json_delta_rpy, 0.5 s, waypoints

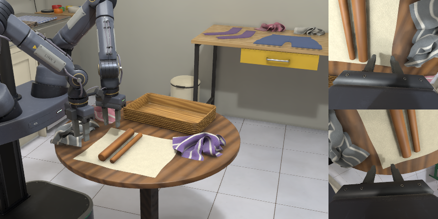R 424 -108 80, 0 0 -100, 97 -24 0, 43. L 430 76 55, 0 0 -100, -100 -6 0, 42. Camera 1275 -1134 731, -42 82 -39, 89 45 0

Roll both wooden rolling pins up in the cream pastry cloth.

{"right": {"position": {"x": 8.5, "y": 17.6, "z": -20.8}, "rotation": {"roll": 0.2, "pitch": 0.0, "yaw": 14.1}}, "left": {"position": {"x": -5.7, "y": 1.5, "z": -13.1}, "rotation": {"roll": 0.1, "pitch": 0.0, "yaw": 0.2}}}
